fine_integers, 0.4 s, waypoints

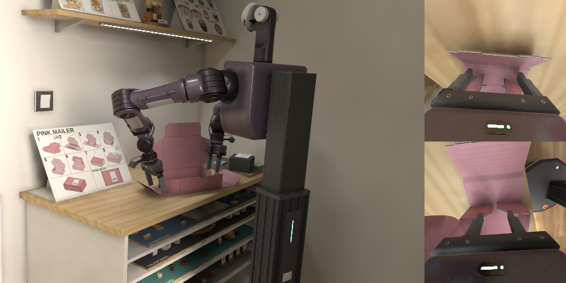R 457 -118 81, 1 8 -100, -100 -1 -1, 54. L 452 192 30, 0 -31 -95, 100 0 0, 102. Base. Camera -1112 1118 569, 78 -60 -18, -60 -79 7
45694,-11792,8064,-21796,21671,803,5441,45170,19228,2988,20500,20476,-3246,10162,0,0,0

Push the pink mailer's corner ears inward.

45701,-11894,7075,-21868,21746,966,5605,45439,11543,2759,20503,20478,-3269,10964,2,6,6
